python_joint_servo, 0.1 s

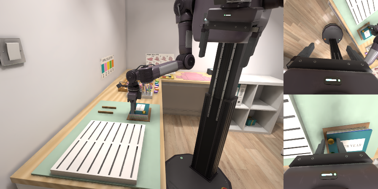R joints -3 -10 8 88 58 -78 161, 387 -278 66, 0 -1 -100, -74 -68 1, 38. L joints 121 45 -115 117 -76 28 159, 397 163 421, -15 -10 -98, -1 -99 10, 110. Torso joints 918. Base. Camera 839 348 465, -59 -72 -36, -78 63 3
right.servo_j([-0.048, -0.176, 0.141, 1.533, 1.015, -1.363, 2.814])
right.gripper.move(0.038)
left.servo_j([2.119, 0.785, -2.010, 2.041, -1.321, 0.495, 2.774])
left.gripper.move(0.110)
torso.move(0.918)
base.move(0.000, 0.000, 0.000)

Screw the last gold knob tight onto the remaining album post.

right.servo_j([-0.050, -0.159, 0.120, 1.544, 1.038, -1.384, 2.812])
